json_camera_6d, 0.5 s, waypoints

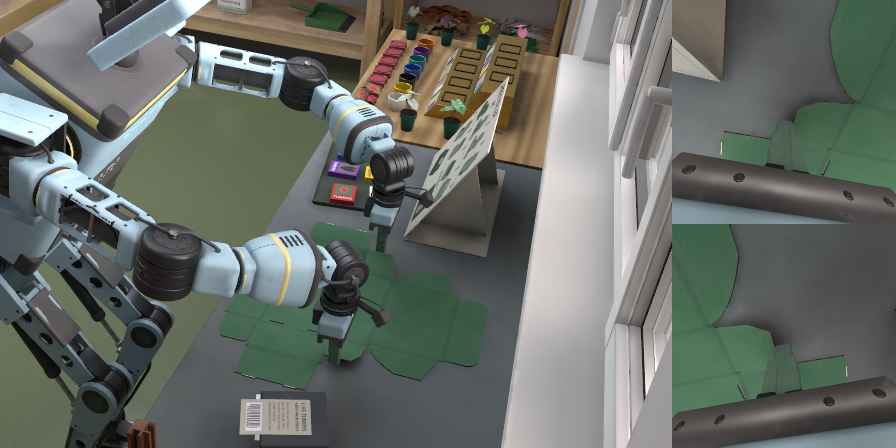R -2 246 1580, -8 83 55, -27 51 -82, 0. L 101 49 1888, -8 82 56, -27 52 -81, 0. Base. Camera 1108, 8 -83 -55
{"right": {"position": [-0.002, 0.246, 1.580], "rotation": [0.961, 0.207, -0.183, -0.266, 0.514, -0.816], "gripper": 0.000}, "left": {"position": [0.101, 0.049, 1.888], "rotation": [0.960, 0.214, -0.181, -0.270, 0.525, -0.807], "gripper": 0.000}, "base": [0.000, 0.000, 0.000]}

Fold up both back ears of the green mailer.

{"right": {"position": [-0.001, 0.227, 1.570], "rotation": [0.962, 0.207, -0.177, -0.262, 0.520, -0.813], "gripper": 0.000}, "left": {"position": [0.102, 0.032, 1.874], "rotation": [0.962, 0.210, -0.177, -0.263, 0.521, -0.812], "gripper": 0.000}, "base": [0.000, 0.000, 0.000]}
